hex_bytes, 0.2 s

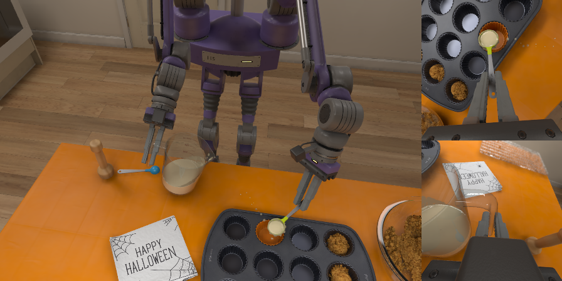R -170 653 552, -24 56 -79, -97 -21 14, 9. L 221 667 426, -21 93 -29, -52 15 84, 12. Camera 756, 0 72 69, 100 0 0

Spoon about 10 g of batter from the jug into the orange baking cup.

75C87586F8BB7F092EFEF8558247BC8DE68B88EE5C
